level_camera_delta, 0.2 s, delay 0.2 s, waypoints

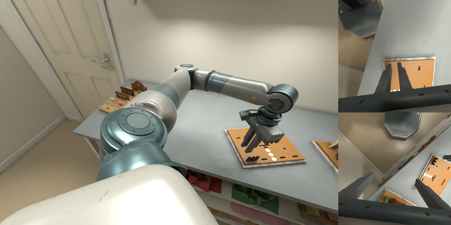R 517 304 88, 0 100 0, -36 0 93, 128. L 325 508 326, 0 100 0, -20 0 98, 18. Base. Head 69 43. Camera 604, 0 68 73, 100 0 0

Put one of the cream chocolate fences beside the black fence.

R499499501500500500500 L362491568500448501500 B500500500
